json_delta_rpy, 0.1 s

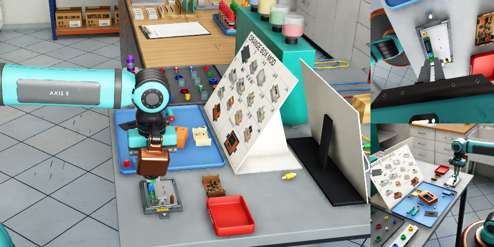R 415 -1 76, 0 0 -100, 100 3 0, 11. Camera 354 -1066 756, 11 89 -45, 99 -12 1

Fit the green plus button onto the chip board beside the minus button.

{"arm": {"grip": 0.00}}
